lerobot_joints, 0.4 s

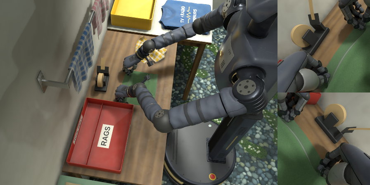R joints 16 33 -37 83 31 -41 9, 540 -215 794, 3 1 -100, 93 36 4, 0, tips 14 50 120, 22 54 125, 4 53 124, -13 51 122, -28 53 109. L joints 57 11 -104 67 22 -36 68, 553 -40 795, 3 -2 -100, -88 48 -4, 0, tips 15 -49 124, 22 -54 126, 4 -50 125, -13 -47 122, -27 -49 109. Torso joints 825. Base. Camera 427 765 2099, 3 -54 -84, -99 -10 3
{"right_j1.pos": 16.4, "right_j2.pos": 32.8, "right_j3.pos": -37.1, "right_j4.pos": 83.3, "right_j5.pos": 31.0, "right_j6.pos": -40.8, "right_j7.pos": 8.7, "right_grip.pos": 0, "right_thumb_x.pos": 14.5, "right_thumb_y.pos": 50.4, "right_thumb_z.pos": 120.2, "right_index_x.pos": 22.3, "right_index_y.pos": 54.3, "right_index_z.pos": 125.0, "right_middle_x.pos": 4.5, "right_middle_y.pos": 53.1, "right_middle_z.pos": 123.7, "right_ring_x.pos": -12.5, "right_ring_y.pos": 51.0, "right_ring_z.pos": 121.5, "right_little_x.pos": -27.8, "right_little_y.pos": 52.6, "right_little_z.pos": 109.3, "left_j1.pos": 57.3, "left_j2.pos": 10.6, "left_j3.pos": -104.4, "left_j4.pos": 67.5, "left_j5.pos": 22.4, "left_j6.pos": -36.3, "left_j7.pos": 68.4, "left_grip.pos": 0, "left_thumb_x.pos": 14.5, "left_thumb_y.pos": -48.6, "left_thumb_z.pos": 123.7, "left_index_x.pos": 22.0, "left_index_y.pos": -54.3, "left_index_z.pos": 126.1, "left_middle_x.pos": 4.0, "left_middle_y.pos": -50.1, "left_middle_z.pos": 125.4, "left_ring_x.pos": -12.5, "left_ring_y.pos": -46.6, "left_ring_z.pos": 121.8, "left_little_x.pos": -27.1, "left_little_y.pos": -49.0, "left_little_z.pos": 109.4, "t1.pos": 824.9, "forward.pos": 0.0, "left.pos": 0.0, "turn_left.pos": 0.0}

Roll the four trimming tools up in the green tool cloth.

{"right_j1.pos": 17.2, "right_j2.pos": 32.8, "right_j3.pos": -37.3, "right_j4.pos": 84.0, "right_j5.pos": 31.0, "right_j6.pos": -43.3, "right_j7.pos": 9.1, "right_grip.pos": 0, "right_thumb_x.pos": 17.2, "right_thumb_y.pos": 61.6, "right_thumb_z.pos": 114.4, "right_index_x.pos": 20.4, "right_index_y.pos": 42.7, "right_index_z.pos": 119.9, "right_middle_x.pos": 4.7, "right_middle_y.pos": 50.4, "right_middle_z.pos": 122.4, "right_ring_x.pos": -12.5, "right_ring_y.pos": 51.6, "right_ring_z.pos": 121.5, "right_little_x.pos": -27.6, "right_little_y.pos": 53.3, "right_little_z.pos": 109.3, "left_j1.pos": 57.5, "left_j2.pos": 11.3, "left_j3.pos": -103.3, "left_j4.pos": 70.1, "left_j5.pos": 21.7, "left_j6.pos": -39.4, "left_j7.pos": 69.8, "left_grip.pos": 4, "left_thumb_x.pos": 14.7, "left_thumb_y.pos": -34.9, "left_thumb_z.pos": 124.7, "left_index_x.pos": 20.8, "left_index_y.pos": -58.8, "left_index_z.pos": 125.7, "left_middle_x.pos": 4.0, "left_middle_y.pos": -57.8, "left_middle_z.pos": 125.2, "left_ring_x.pos": -12.5, "left_ring_y.pos": -57.4, "left_ring_z.pos": 121.6, "left_little_x.pos": -27.9, "left_little_y.pos": -59.3, "left_little_z.pos": 109.3, "t1.pos": 824.8, "forward.pos": 0.0, "left.pos": 0.0, "turn_left.pos": 0.0}
